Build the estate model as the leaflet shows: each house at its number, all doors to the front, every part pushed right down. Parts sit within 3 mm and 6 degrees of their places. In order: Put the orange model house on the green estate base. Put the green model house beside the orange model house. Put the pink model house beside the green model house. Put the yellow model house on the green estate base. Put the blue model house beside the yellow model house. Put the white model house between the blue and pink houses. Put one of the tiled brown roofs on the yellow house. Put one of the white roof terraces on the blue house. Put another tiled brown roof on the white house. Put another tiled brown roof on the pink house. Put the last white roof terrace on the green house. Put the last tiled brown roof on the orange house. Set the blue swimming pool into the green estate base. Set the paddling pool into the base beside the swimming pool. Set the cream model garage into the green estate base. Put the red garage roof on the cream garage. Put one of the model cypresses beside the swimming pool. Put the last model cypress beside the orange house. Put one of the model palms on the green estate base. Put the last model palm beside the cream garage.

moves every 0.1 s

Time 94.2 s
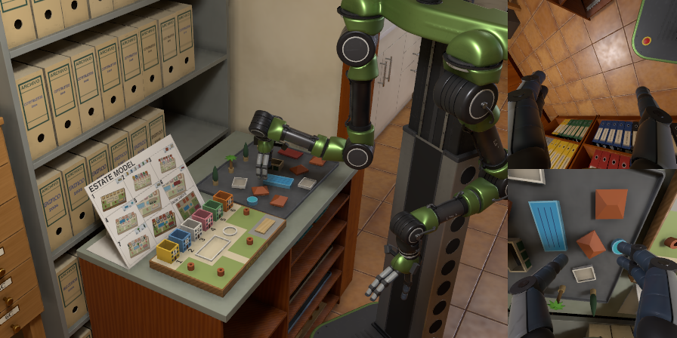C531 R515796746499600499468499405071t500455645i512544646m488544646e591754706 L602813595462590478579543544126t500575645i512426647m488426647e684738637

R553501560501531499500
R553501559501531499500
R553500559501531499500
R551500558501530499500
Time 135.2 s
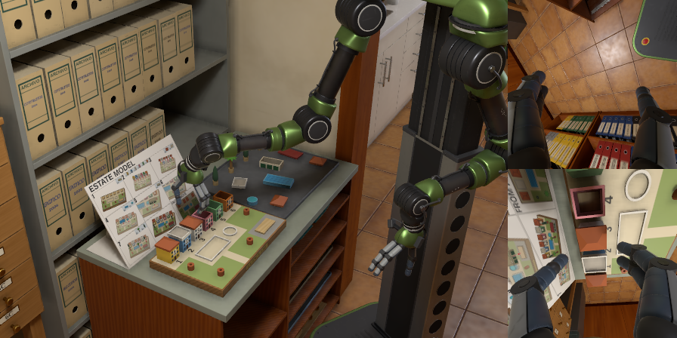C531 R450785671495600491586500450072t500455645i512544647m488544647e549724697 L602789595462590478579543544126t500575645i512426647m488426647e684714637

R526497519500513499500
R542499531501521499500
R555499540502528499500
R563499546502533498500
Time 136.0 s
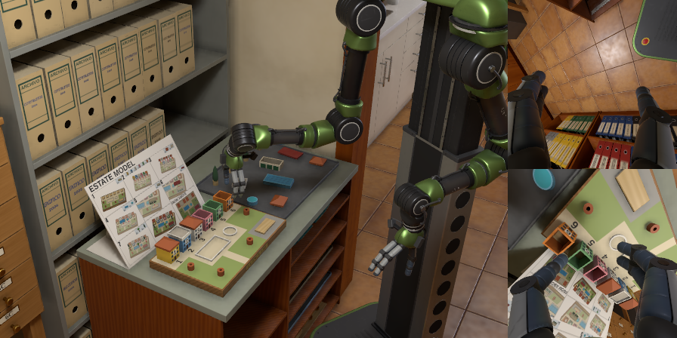C531 R486785698495600497537499407072t500455645i512544647m488544647e576730707 L602789595462590478579543544126t500575645i512426647m488426647e684714637

R566505549501535497500
R566512549501535497500
R566521549501535497500
R565528548501534497500
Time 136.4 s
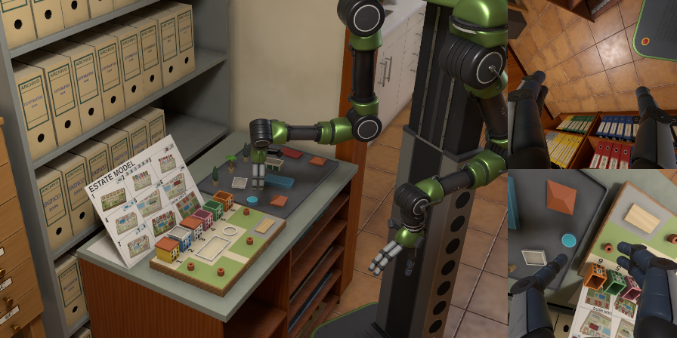C531 R508789715497600499497499400072t500455645i512544647m488544647e593730711 L602789595462590478579543544126t500575645i512426647m488426647e684714637

R563533546501533497500
R553534539500528497500
R538535527500520498500
R522534516501511498500
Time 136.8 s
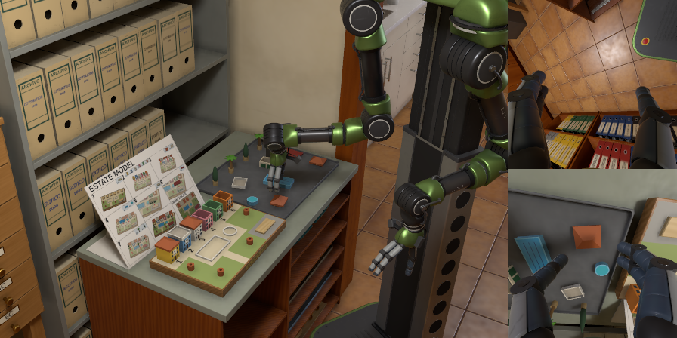C531 R525801728499600499467499406072t500455645i512544647m488544647e604728708 L602789595462590478579543544126t500575645i512426647m488426647e684714637

R510532507501505499500
R503527503
R500519500
R500511500
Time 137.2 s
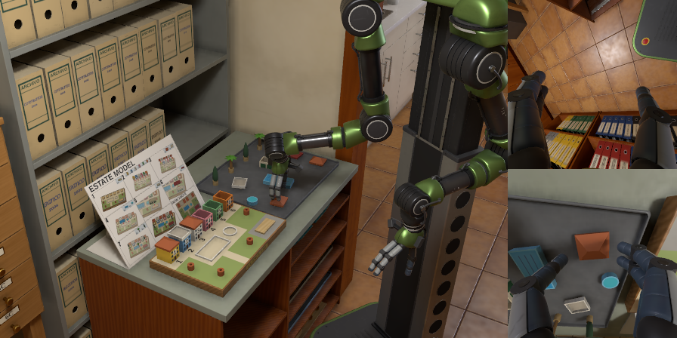C531 R526809729500600500465500407072t500455645i512544647m488544647e602728707 L602789595462590478579543544126t500575645i512426647m488426647e684714637

hold
hold
R500500500
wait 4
R500501499
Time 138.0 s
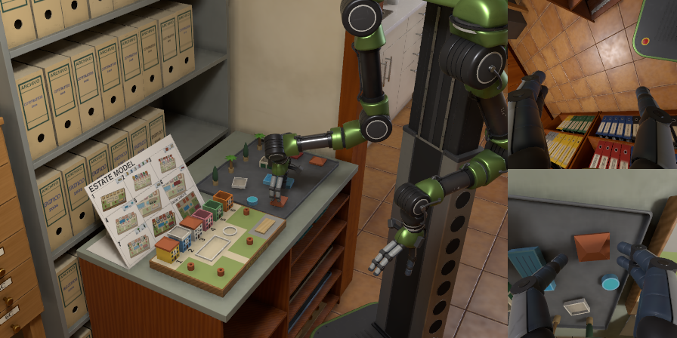C531 R526810729500600500465500406072t500455645i512544647m488544647e602728707 L602789595462590478579543544126t500575645i512426647m488426647e684714637

hold
hold
R499500500
hold
hold
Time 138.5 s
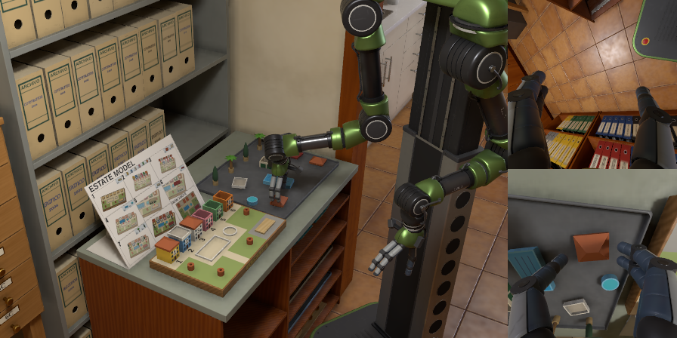C531 R526810729500600500465500406072t500455645i512544647m488544647e602728708 L602789595462590478579543544126t500575645i512426647m488426647e684714637

hold
hold
R500502501
R500511501
R500520501
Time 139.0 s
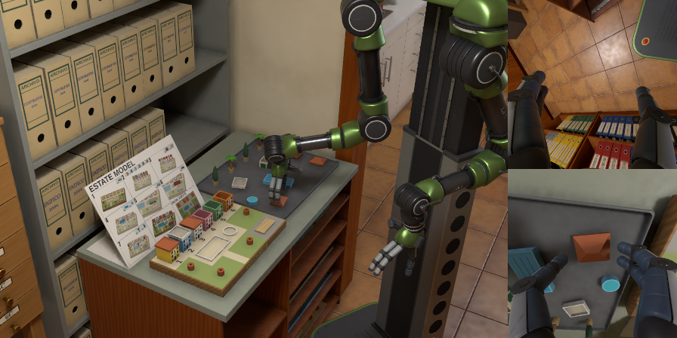C531 R526813729500600500465500406072t500455645i512544647m488544647e601728707 L602789595462590478579543544126t500575645i512426647m488426647e684714637

R500524500
R499521500
R500513500
hold
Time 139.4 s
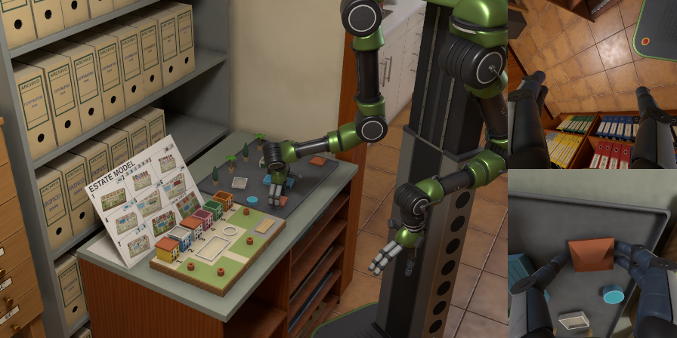C531 R526819729500600500465500406072t500455645i512544647m488544647e599729708 L602789595462590478579543544126t500575645i512426647m488426647e684714637

hold
hold
Rt500505500i500496500m500496500
Rt500512500i500488500m500488500
Rt500504500i500497500m500497500
